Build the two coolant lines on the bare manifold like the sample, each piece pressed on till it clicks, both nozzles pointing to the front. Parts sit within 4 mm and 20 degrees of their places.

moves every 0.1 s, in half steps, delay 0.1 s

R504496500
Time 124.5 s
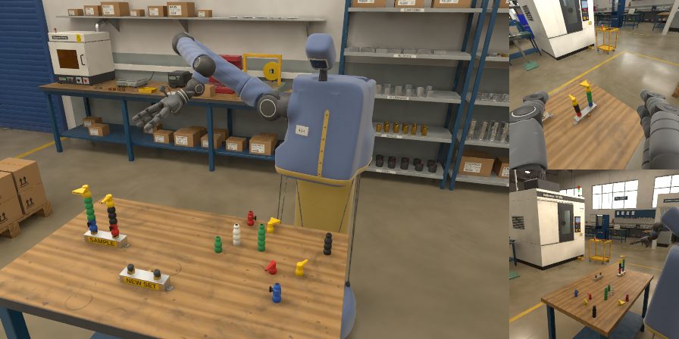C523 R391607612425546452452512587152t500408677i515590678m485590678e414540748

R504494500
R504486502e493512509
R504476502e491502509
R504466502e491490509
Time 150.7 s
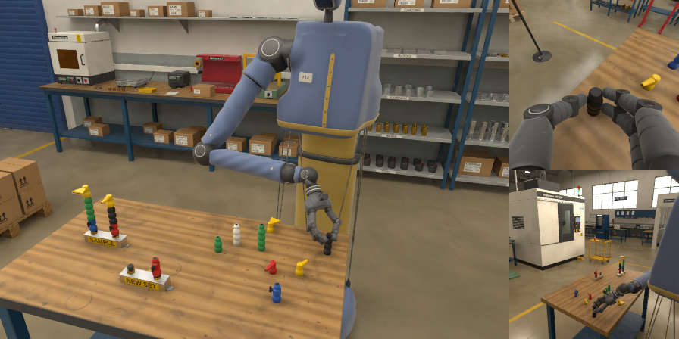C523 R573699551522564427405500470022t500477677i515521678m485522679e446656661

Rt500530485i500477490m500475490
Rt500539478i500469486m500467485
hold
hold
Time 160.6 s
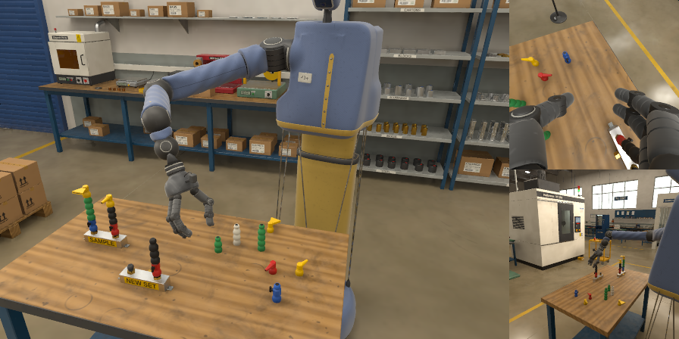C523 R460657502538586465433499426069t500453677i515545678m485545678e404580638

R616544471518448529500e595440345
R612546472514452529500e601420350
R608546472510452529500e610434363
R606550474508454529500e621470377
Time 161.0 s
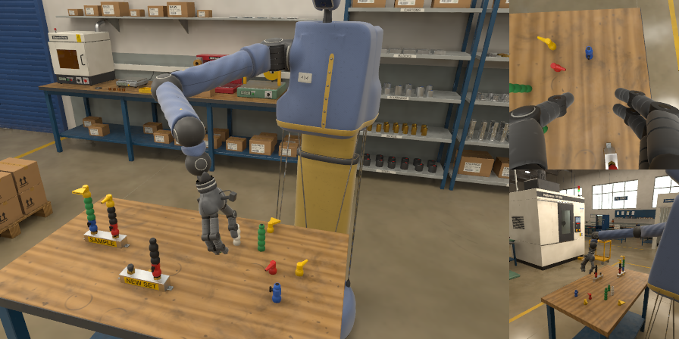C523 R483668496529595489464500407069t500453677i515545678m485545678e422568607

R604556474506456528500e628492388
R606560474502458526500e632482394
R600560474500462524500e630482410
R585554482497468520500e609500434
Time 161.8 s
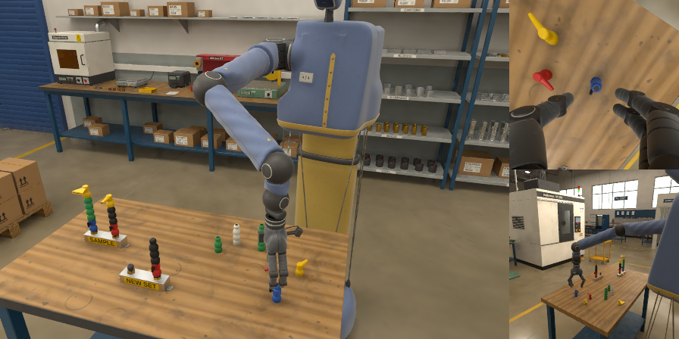C523 R519691487501600501514500401069t500453677i515545678m485545678e466563572

hold
hold
hold
R506520504500498500500t500507500i500494501m500493500
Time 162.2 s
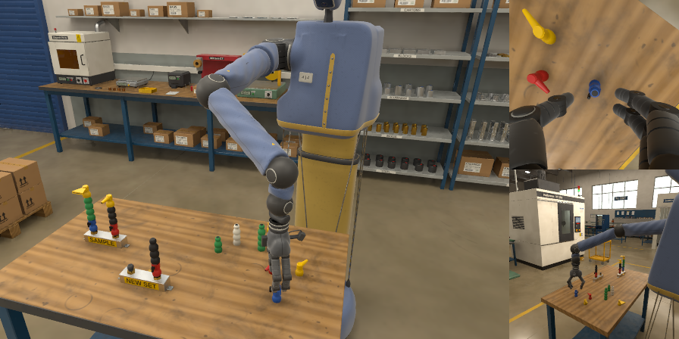C523 R519693487500600500516500401069t500453677i515545678m485545678e467564572

R508542505500494500500t500512500i500488501m500488500
R509556507t500512500i500488500m500488500
R504552504500496500500t500512500i500488500m500488500
R504550506t500512500i500487500m500488500e522532496
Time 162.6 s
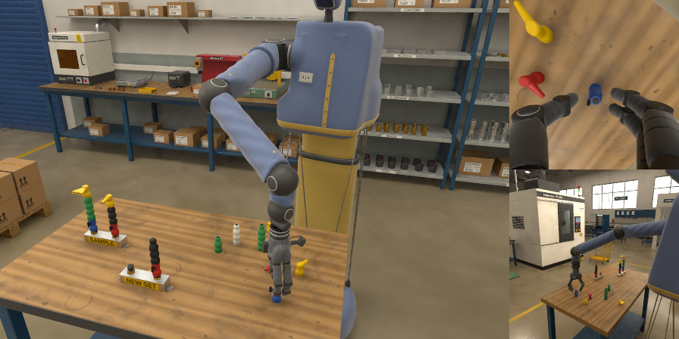C523 R520700487500600500519500402050t500463677i515536678m485536678e469569571

R502542502t500512500i500488500m500488500
R504528502
R502518502t500511496i500492497m500491497
Rt500503500i500497500m500497500
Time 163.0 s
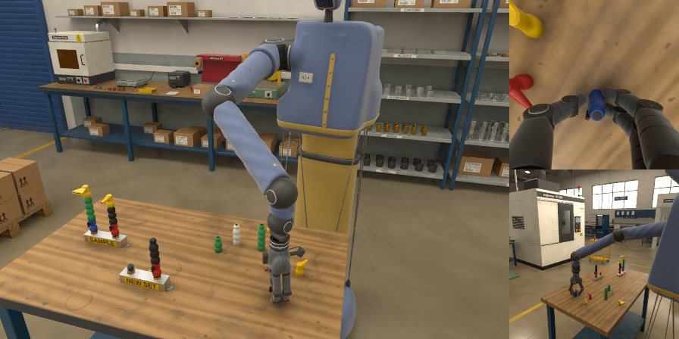C523 R521710488500600501520501402023t500477677i515522678m485523678e472574571

R502500502t500510497i500492498m500492498
Rt500524489i500480493m500481493
Rt500538478i500469485m500469485
Rt500534480i500471486m500472487
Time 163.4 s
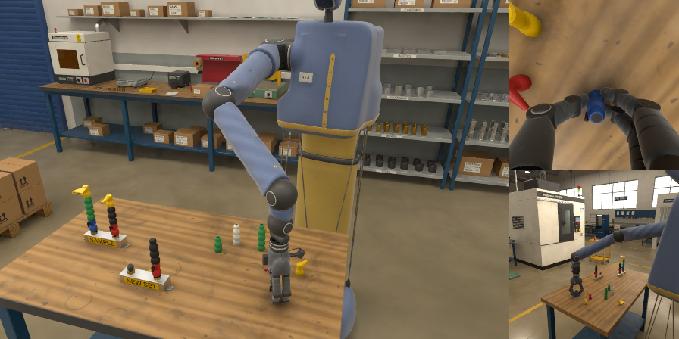C523 R521711488500600500520500402015t500481676i515519678m485519677e472575571

Rt500531483i500472487m500474488
Rt500529484i500473488
Rt500529485i500474488m500475489
Rt500528485
Rt500528486i500474489m500476489
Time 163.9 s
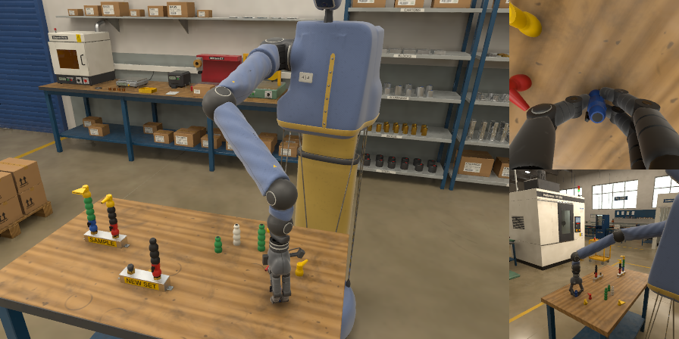C523 R521711488500600500520500402013t500483674i515519677m485518677e472575571

hold
hold
R502480502i500475489
R498456506500498502500
R487424517500490502500t500525488m500478491
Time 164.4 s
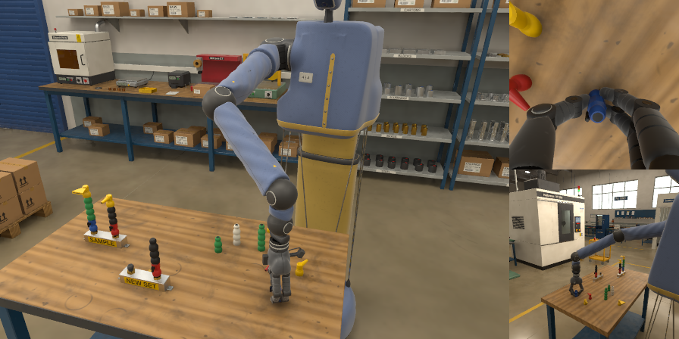C523 R521710488500600500520500402011t500484674i515518677m485517677e472574571

R476402532500480500500t500522489i500476489m500480491e445426514
R452398550500470500500t500521490i500477490m500482492
R431406565502460500500t500519491i500479491m500483492
R411426575502454500500t500518492i500480491m500484493
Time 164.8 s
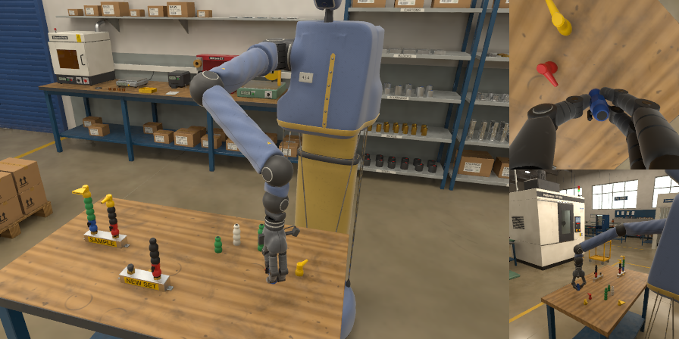C523 R515692494499600499533499406010t500485674i515519678m485516677e459560575

R397442574502450500500t500517493i500480492
R387462569504446500500i500481492m500485494e412442563
R384474561504444500500t500516493e424444562
R376482553504442502500t500516493i500482493m500486494
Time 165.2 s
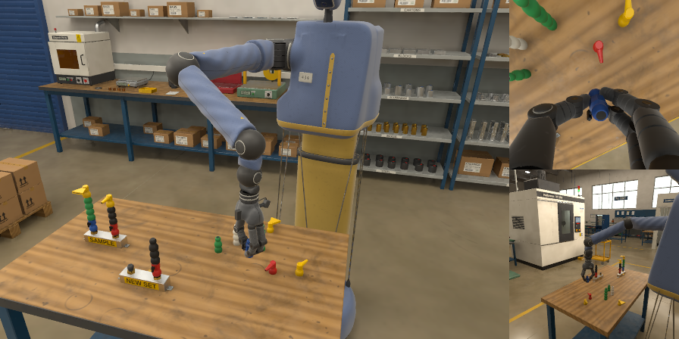C523 R494680509500600499564499423011t500484675i515518678m485516677e438546589

R371488546502440502500t500515493i500483493m500487494
R368496534502440500500t500514494i500484493e446474556
R363502524502440500500m500488495e457476547
R367506512502442502500i500485494e470484534
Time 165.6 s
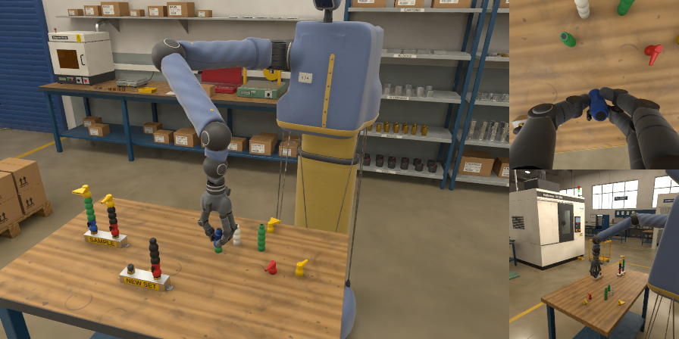C523 R467678518500600499590500457011t500484675i515518677m485517677e424538603

R368508504500444502500
R367512492500446502500e478522524
R369516486500448502500e481540519
R380518481500454502500e490546507
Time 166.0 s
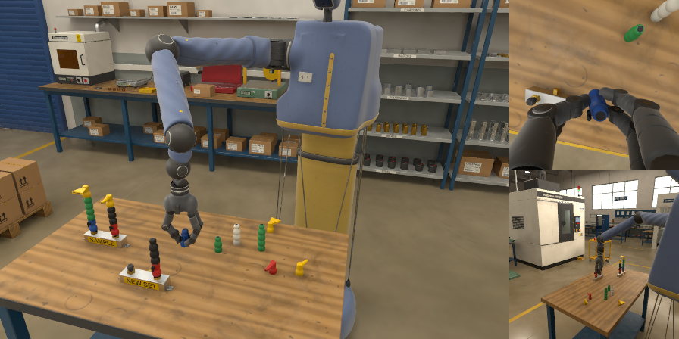C523 R438680519500600500600500496011t500484675i515518677m485517677e418536610

R390516476500462502500e500552496
R412512474500472502500
R434518481500478502500e513542483
R455510485498486502500e513532485
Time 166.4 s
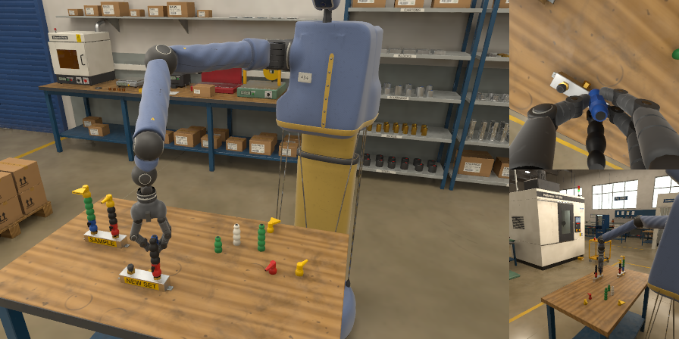C523 R415685514500600500597500524011t500484675i515518677m485517677e417544610

R473510494498492502500
hold
R502504502
hold
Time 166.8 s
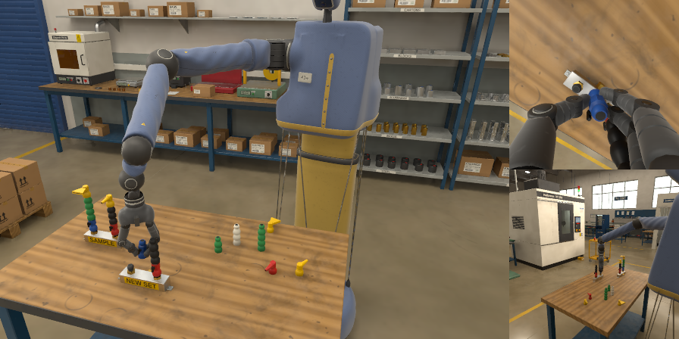C523 R407688512500600500595500531011t500484675i515518677m485517677e418548609

hold
R488498497502500496500
R471500492504498494500
R461504489503498492500e528544468
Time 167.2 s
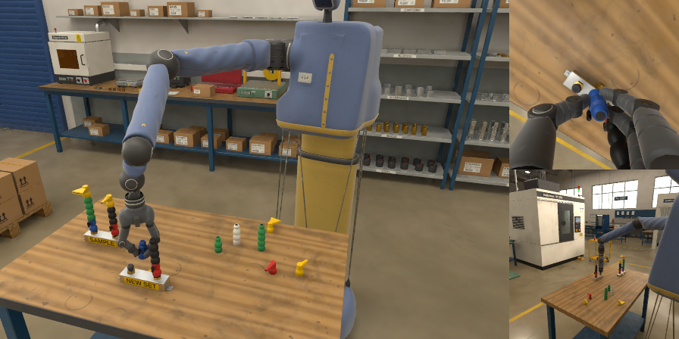C523 R406688512501600500595500531011t500484675i515518677m485517677e418548608

R461508487503500492500e536556465
R465514491501500492500e536554465
R476518496502500496500i500484493m500487494e538548465
R490516499
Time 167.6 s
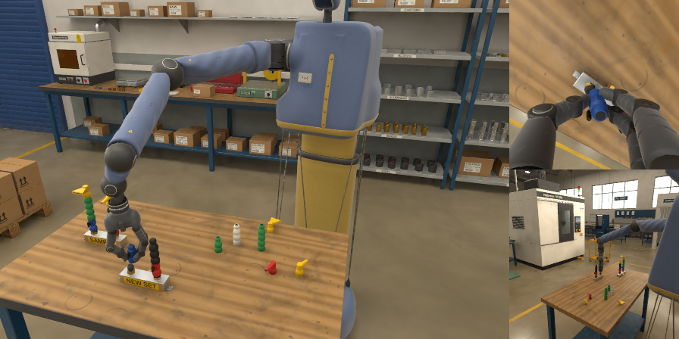C523 R398690509507600502594492532011t500484675i515518677m485517677e423556603

R500516502500500500500
R502514502
R502516504
R504518504
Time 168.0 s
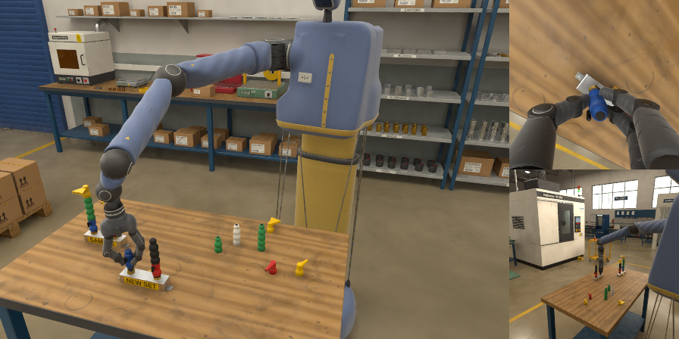C523 R396694508508600503594491532011t500483675i515518677m485517677e426560601

R504516502t500515494i500483493m500486494
R504508502
hold
hold
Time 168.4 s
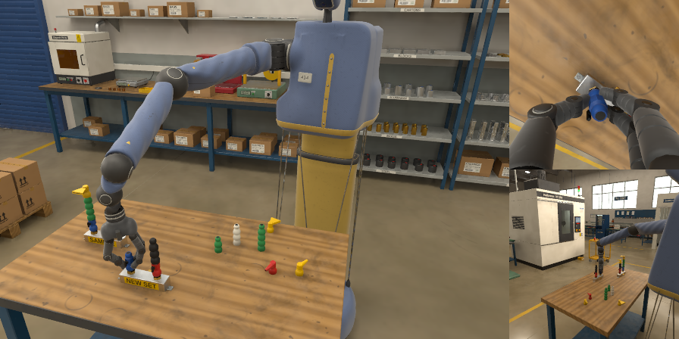C523 R396697508508600503594491532011t500483675i515518677m485517677e427563600

R504512502
R504520502
R504526502t500518491i500484494
R506532502m500485494
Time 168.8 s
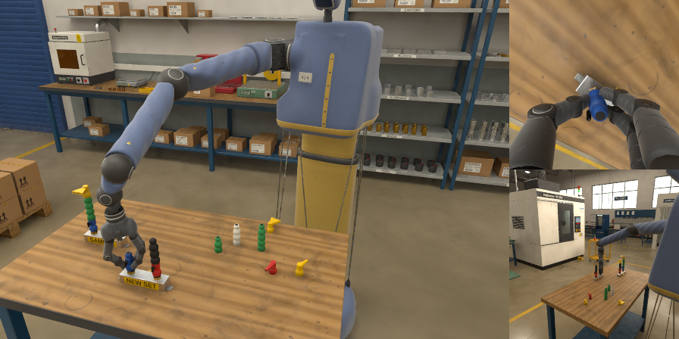C523 R396697508508600503594491532011t500484675i515518677m485517677e428564600

R506534502t500520491i500482494m500484494
Rt500525487i500478491m500479491
R506520504t500529484i500473489m500475489
R506508504t500530483i500473488m500474488
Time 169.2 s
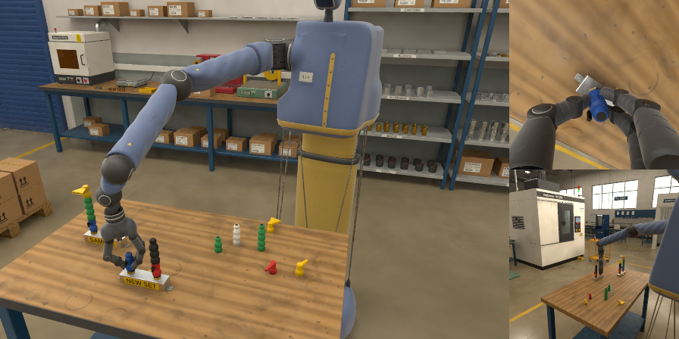C523 R396698508509600503594491532011t500484674i515519677m485517677e430565598

R506506504t500531483i500472488
hold
hold
R506498502t500530483
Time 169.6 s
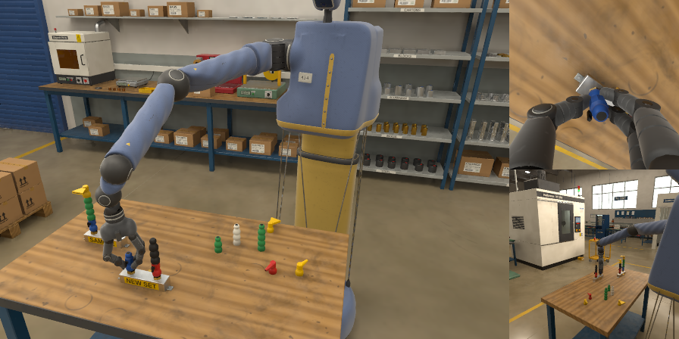C523 R396698508509600503594490532011t500485674i515519677m485517677e428564599

R506494502
R506492502
hold
Rt500529484i500474488m500475489
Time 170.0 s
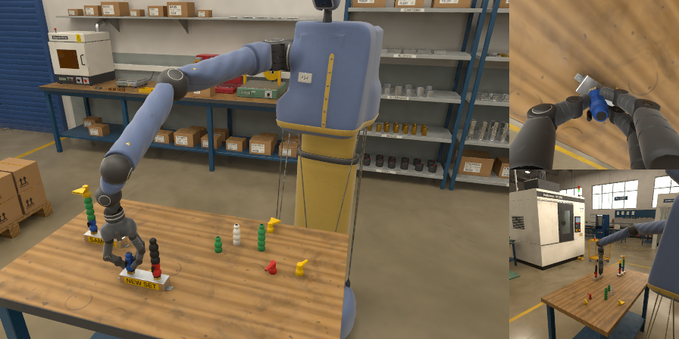C523 R396698508509600503594490532011t500485674i515518677m485517677e428563600

hold
hold
R506496502t500515493i500487495m500488495
Rt500501500i500500501m500500499
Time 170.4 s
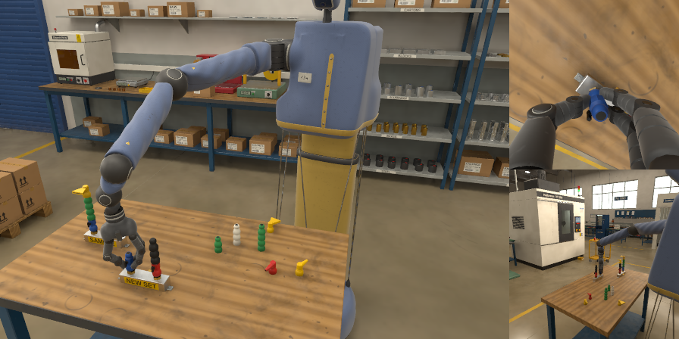C523 R396698508509600503594491532011t500484674i515518677m485517677e427563600

Rt500499500i500502500m500502500
R506498502t500498500i500503500m500503500
Rt500497499i500504499m500504500
Rt500491500i500509500m500510500
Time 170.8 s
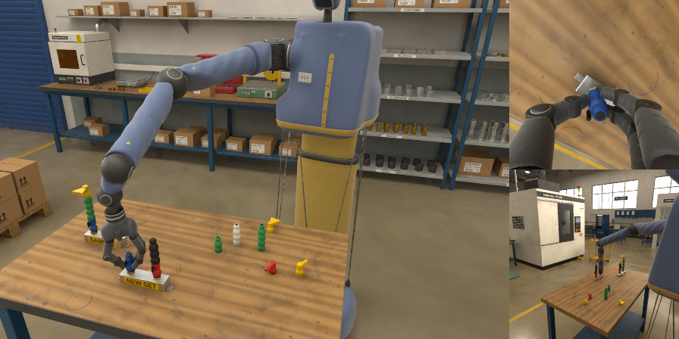C523 R396698508508600503594491532016t500481674i515521677m485519677e427563600

Rt500486502i500512501m500511501
Rt500487502i500509501
Rt500493502i500504501m500505501
hold
